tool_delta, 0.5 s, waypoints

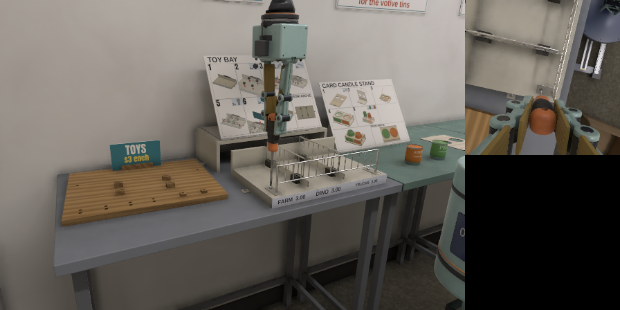R 112 194 861, 0 100 0, 50 0 -87, 31. Base. Camera 411, 0 31 95, 100 0 0

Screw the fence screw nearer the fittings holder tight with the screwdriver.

R502497500500500406491 B499500500
